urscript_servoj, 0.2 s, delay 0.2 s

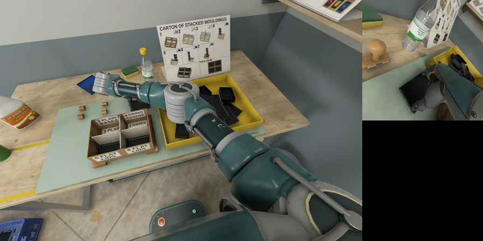R joints 74 -9 -89 44 43 -99 117, 648 60 28, 0 -1 -100, 44 -90 1, 54, tips 12 0 125, 20 94 125, 6 44 74, -10 40 66, -21 39 60. Torso joints 647. Base. Camera 123 -20 577, 55 -15 -83, -26 -97 0
servoj([1.2930, -0.1564, -1.5453, 0.7608, 0.7465, -1.7254, 2.0411])
rq_move(111)
set_thumb([0.012, 0.000, 0.125])
set_index([0.020, 0.094, 0.125])
set_middle([0.006, 0.044, 0.074])
set_ring([-0.010, 0.040, 0.066])
set_little([-0.021, 0.039, 0.060])
set_torso([0.647])
set_base([0.000, 0.000, 0.0000])

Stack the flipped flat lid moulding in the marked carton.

servoj([1.2906, -0.1600, -1.5493, 0.7597, 0.7451, -1.7265, 2.0419])
rq_move(67)
set_thumb([0.012, -0.012, 0.122])
set_index([0.022, 0.100, 0.125])
set_middle([0.006, 0.044, 0.075])
set_ring([-0.010, 0.041, 0.066])
set_little([-0.021, 0.040, 0.059])
set_base([0.000, 0.000, 0.0002])
